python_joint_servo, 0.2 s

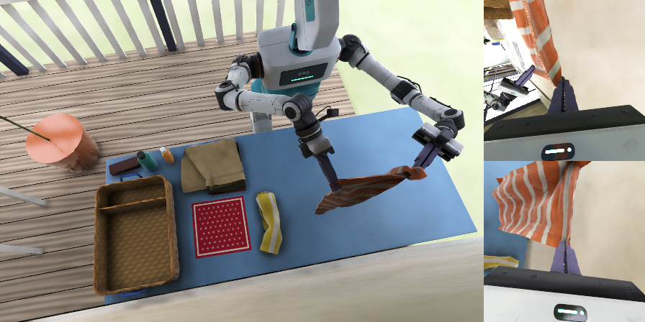R joints 123 23 -83 59 -90 70 -54, 684 -104 533, 76 31 -57, 62 -5 79, 3. L joints 80 33 -34 64 116 -49 -44, 694 145 535, 55 -83 13, 83 55 0, 3. Torso joints 330. Base. Camera 850 -400 1296, -37 6 -93, 22 98 -3
right.servo_j([2.153, 0.402, -1.450, 1.035, -1.562, 1.219, -0.950])
right.gripper.move(0.003)
left.servo_j([1.400, 0.579, -0.601, 1.122, 2.028, -0.864, -0.767])
left.gripper.move(0.003)
torso.move(0.330)
base.move(0.000, 0.000, 0.000)

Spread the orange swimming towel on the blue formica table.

right.servo_j([2.151, 0.387, -1.506, 1.063, -1.679, 1.148, -0.889])
right.gripper.move(0.000)
left.servo_j([1.412, 0.564, -0.628, 1.104, 1.963, -0.791, -0.739])
left.gripper.move(0.000)
